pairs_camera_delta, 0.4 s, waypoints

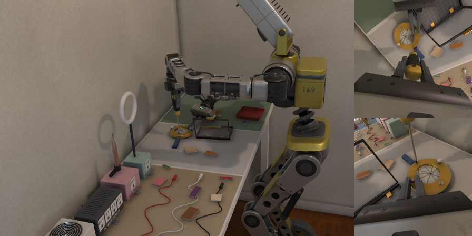R 70 46 2055, -57 75 -33, -72 -25 65, 13. L -3 -67 1961, 7 90 42, 45 35 -82, 33. Base. Camera 949, -8 -90 -42

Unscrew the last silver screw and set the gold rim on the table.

R: position x=+2 y=+7 z=+3 rotation rx=+0.3 ry=+0.2 rz=-0.9 grip=-13 | L: position x=+2 y=+3 z=+0 rotation rx=-3.8 ry=-44.4 rz=-20.8 grip=-33 | base forward=+0 left=+0 turn_left=+0.0
